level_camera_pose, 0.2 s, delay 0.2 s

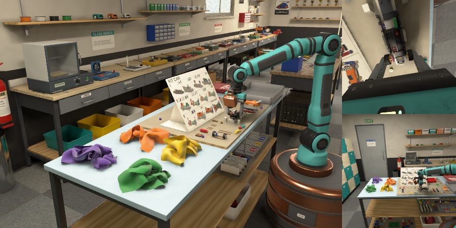R 357 554 1577, 0 100 0, 85 0 -53, 67. Base. Camera 618, 0 33 94, 100 0 0
R589639644500600500585500447067 B500500500

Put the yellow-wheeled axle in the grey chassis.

R589643644500600500585500447057
